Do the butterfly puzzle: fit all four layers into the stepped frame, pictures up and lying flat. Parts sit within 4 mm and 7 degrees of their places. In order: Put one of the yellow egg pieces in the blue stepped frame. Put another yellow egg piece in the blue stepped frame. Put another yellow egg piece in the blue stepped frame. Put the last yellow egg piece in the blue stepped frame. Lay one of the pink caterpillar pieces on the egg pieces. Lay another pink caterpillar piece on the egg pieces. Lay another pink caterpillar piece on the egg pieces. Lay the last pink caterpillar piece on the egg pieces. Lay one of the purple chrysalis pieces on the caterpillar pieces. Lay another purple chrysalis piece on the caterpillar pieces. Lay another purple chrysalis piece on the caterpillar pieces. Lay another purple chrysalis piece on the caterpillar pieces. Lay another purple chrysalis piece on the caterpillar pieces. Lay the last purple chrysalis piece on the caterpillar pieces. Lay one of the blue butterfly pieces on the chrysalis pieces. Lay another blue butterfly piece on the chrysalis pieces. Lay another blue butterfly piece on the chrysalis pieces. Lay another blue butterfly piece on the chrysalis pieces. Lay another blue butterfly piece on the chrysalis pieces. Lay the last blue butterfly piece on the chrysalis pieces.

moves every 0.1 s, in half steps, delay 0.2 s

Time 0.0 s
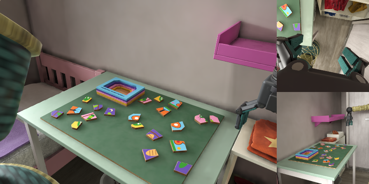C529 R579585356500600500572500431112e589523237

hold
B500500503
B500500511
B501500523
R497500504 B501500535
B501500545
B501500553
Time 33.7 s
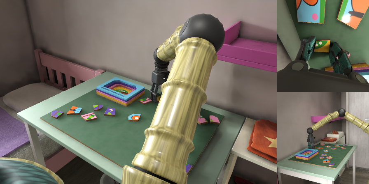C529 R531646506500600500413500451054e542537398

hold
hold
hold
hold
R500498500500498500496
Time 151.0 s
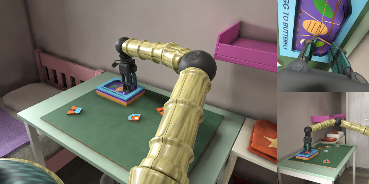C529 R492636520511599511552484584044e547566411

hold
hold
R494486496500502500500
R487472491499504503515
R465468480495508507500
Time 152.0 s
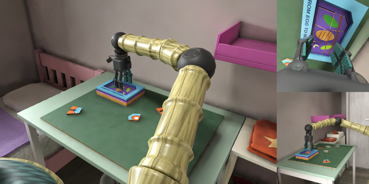C529 R482630513504600504560494580064e546564411

R496500497
R497500499
hold
hold
hold
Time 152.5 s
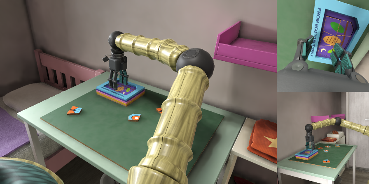C529 R477629511500600500564500577064e545564412

Re492486497
Re486470494
Re483464493
hold
hold
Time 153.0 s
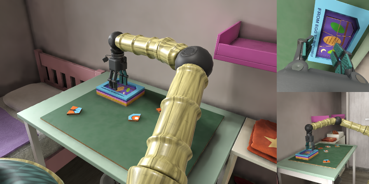C529 R477630511500600500564500577064e543561411

hold
hold
R501498497
R505498493500502500500
R519500475500506500500
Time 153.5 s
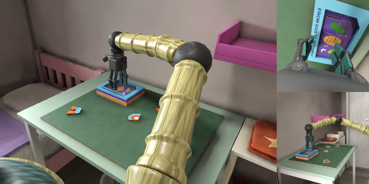C529 R477629511500600500564500577064e542559411

R534500452500512500500
R553498424500518500500
R568498403500522500500
R576500392500524500500e602476422
R576500390497526499500e602486417
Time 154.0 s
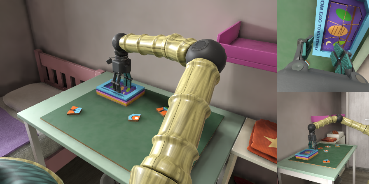C529 R484630501500600500570500571064e553554404

R578500389497528499500e599490412
R578498389497528499500e595496409
R581500385497526499500e594504403
R582502387497526499500e593512399
R578500389497526499500e589522397
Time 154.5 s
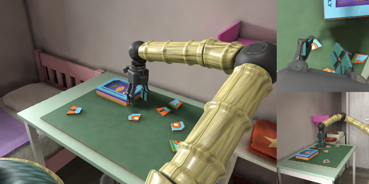C529 R507630468500600501586500550064e585550375

R578498389497528499500e585532394
R578500389497528499500e584544391
R578500389497526499500e582560387
R577502391497526499500e576576388
R572506399497524499500e568590394
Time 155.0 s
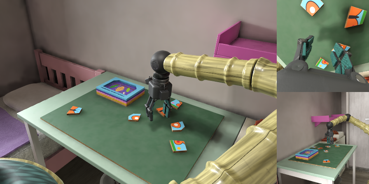C529 R526630441500600501596500530064e604558351

R558520419497520499500e551590418
R539536444496514497500
R521536471498508496500
R510524488
R502510495
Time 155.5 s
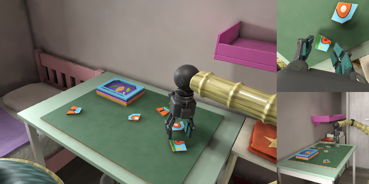C529 R543636417500600501599500510064e621582325

R500502500
hold
hold
hold
R498508501
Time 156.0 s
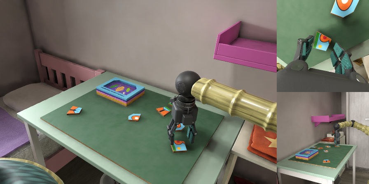C529 R543638416501600500600499509064e621583325

R495516503498500501500
R495524503
R496526502
R497526499
R499520498
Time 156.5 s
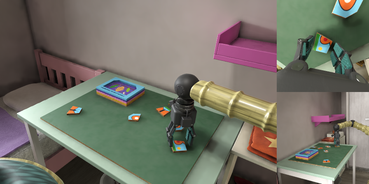C529 R543642416500600500600500509064e621583326

R500512500
R500506500
hold
R499500498
R499498498500502500489
